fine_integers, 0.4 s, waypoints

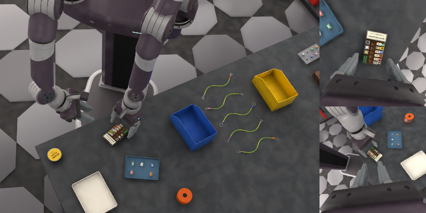R 445 -32 186, -20 56 -80, 94 34 1, 30. L 388 82 26, 21 -14 -97, -54 -84 0, 80. Camera 1086 168 1526, -48 2 -88, -18 98 12
44453,-3214,18639,-14743,-21131,-4952,2997,38806,8222,2642,29229,-8611,3694,8000

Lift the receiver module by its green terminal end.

44410,-3210,18656,-14734,-21124,-4949,2997,39444,7927,1740,29295,-8506,3860,8000
